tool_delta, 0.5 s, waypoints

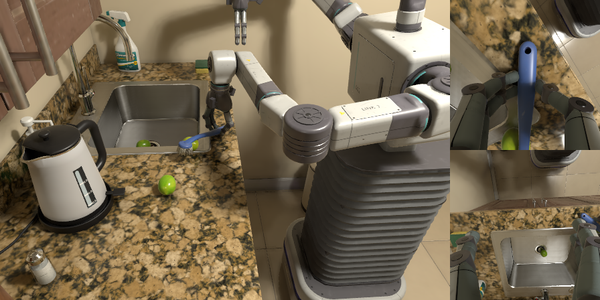R 52 369 1194, 0 100 0, 6 0 -100, 126, tips 0 -75 146, 12 74 147, -12 74 147. L -21 603 915, -5 100 1, 79 5 -62, 19, tips 0 21 145, 12 -16 146, -12 -15 146. Camera 628, 0 60 80, 100 -1 0

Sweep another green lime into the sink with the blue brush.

R499499500500500500500 L499441478501500502485t500477490i500518492m500517494
